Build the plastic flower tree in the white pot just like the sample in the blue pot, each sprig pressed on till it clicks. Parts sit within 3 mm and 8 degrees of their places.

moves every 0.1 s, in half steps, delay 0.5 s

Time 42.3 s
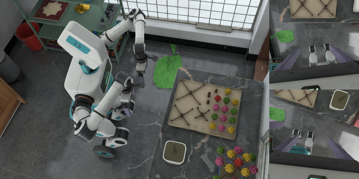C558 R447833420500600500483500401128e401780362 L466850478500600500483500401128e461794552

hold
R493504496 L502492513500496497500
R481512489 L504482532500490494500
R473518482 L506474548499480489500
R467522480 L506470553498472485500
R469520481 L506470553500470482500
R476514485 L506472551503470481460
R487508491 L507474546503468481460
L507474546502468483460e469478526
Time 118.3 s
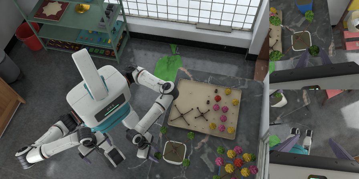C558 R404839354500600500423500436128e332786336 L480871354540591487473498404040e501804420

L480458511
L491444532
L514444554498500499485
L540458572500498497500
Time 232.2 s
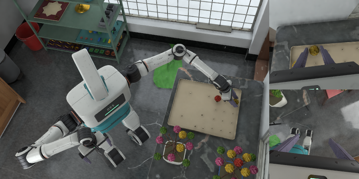C558 R404839354500600500423500436128e332786336 L610909450548587488476500403051e520828502

L500500500500500500460
hold
L500500500500500500490
L500500500500500500490
L500500500500500500490
hold
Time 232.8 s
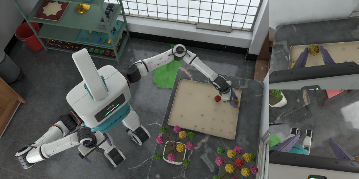C558 R404839354500600500423500436128e332786336 L610909450548587488476500403040e521828502

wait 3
L498476499
L494450498
L476430485
L456422472
L439424463
L432428456
L427432453
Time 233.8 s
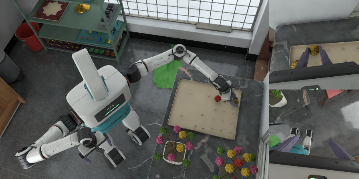C558 R404839354500600500423500436128e332786336 L609906450548587488476500403040e520828504

L424436453
L422440453
L421442450e504480490
L421442450e507472480
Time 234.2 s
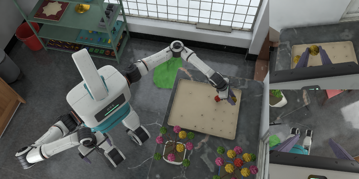C558 R404839354500600500423500436128e332786336 L599889443549586488476500403040e517826509

L420442449e510472474
L420446449502502501500e510468467
L417446449e510464464
L417446449e509460460
